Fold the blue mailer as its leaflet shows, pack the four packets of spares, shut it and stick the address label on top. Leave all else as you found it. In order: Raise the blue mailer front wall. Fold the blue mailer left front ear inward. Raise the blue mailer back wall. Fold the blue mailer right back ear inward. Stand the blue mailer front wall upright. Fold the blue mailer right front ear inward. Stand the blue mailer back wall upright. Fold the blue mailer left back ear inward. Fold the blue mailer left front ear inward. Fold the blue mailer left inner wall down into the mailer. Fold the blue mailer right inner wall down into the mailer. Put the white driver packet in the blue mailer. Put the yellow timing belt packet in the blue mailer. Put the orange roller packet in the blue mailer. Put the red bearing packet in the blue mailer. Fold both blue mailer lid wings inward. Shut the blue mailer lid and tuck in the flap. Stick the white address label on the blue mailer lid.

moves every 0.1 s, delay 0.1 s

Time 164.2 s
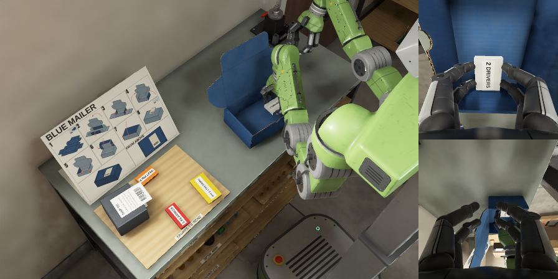C557 R581791544469593478559501420029t518477647i518523646m482523646r482477647e629757490 L560828503500600499442501581044t519530646i518470646m482470646r482530646e567773427

L500515498
hold
hold
hold
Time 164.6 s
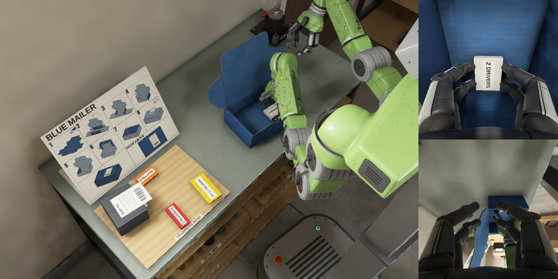C557 R581791544469593478559501420029t518477647i518523646m482523646r482477647e629757490 L560833503500600500442500581044t519530646i518470646m482470646r482530646e567777426

hold
hold
L499499498
hold
L499499498
